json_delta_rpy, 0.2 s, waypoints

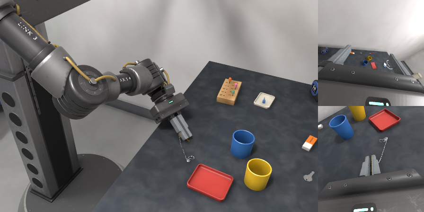R 522 -5 15, 74 -31 -59, -39 -92 -1, 6. L 490 288 480, 82 -52 -24, -44 -84 30, 110. Camera 757 -660 639, -36 72 -60, 89 45 1

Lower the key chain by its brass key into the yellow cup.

{"right": {"position": {"x": 0.6, "y": 1.2, "z": -2.1}, "rotation": {"roll": 0.4, "pitch": 0.3, "yaw": 0.1}, "grip": 0.00}, "left": {"position": {"x": 1.3, "y": 0.7, "z": -0.6}}}
